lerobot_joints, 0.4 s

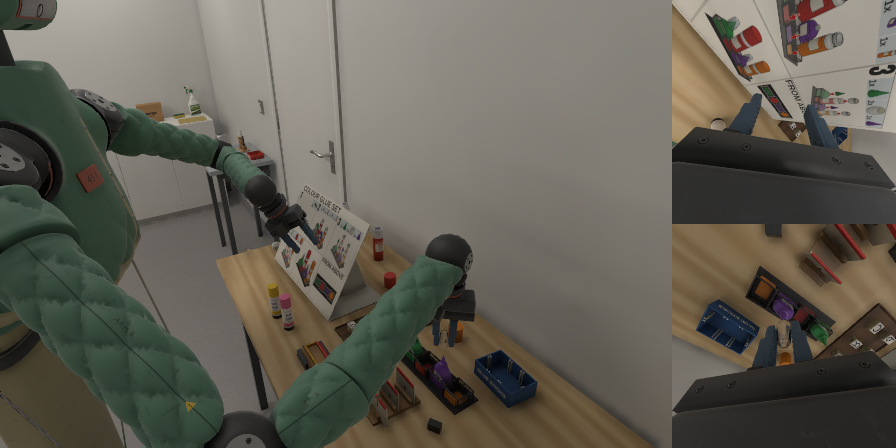R joints 46 38 -50 92 -124 99 154, 823 -261 132, 0 0 -100, -91 42 0, 20. L joints 47 55 -73 137 -150 83 143, 582 168 181, 50 -7 -86, 77 -41 48, 60. Torso joints 809. Base. Camera 500 -892 756, 15 89 -44, 98 -20 -7
{"right_j1.pos": 46.2, "right_j2.pos": 37.6, "right_j3.pos": -49.9, "right_j4.pos": 91.8, "right_j5.pos": -123.9, "right_j6.pos": 98.5, "right_j7.pos": 154.3, "right_grip.pos": 18, "left_j1.pos": 46.8, "left_j2.pos": 54.5, "left_j3.pos": -73.4, "left_j4.pos": 136.5, "left_j5.pos": -149.6, "left_j6.pos": 82.8, "left_j7.pos": 142.8, "left_grip.pos": 54, "t1.pos": 809.2, "forward.pos": 0.0, "left.pos": 0.0, "turn_left.pos": 0.0}

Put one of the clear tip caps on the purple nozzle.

{"right_j1.pos": 45.8, "right_j2.pos": 37.5, "right_j3.pos": -50.1, "right_j4.pos": 91.4, "right_j5.pos": -124.3, "right_j6.pos": 97.8, "right_j7.pos": 154.1, "right_grip.pos": 15, "left_j1.pos": 46.8, "left_j2.pos": 54.6, "left_j3.pos": -73.4, "left_j4.pos": 136.5, "left_j5.pos": -149.7, "left_j6.pos": 82.8, "left_j7.pos": 142.8, "left_grip.pos": 54, "t1.pos": 809.4, "forward.pos": 0.0, "left.pos": -0.1, "turn_left.pos": 0.0}
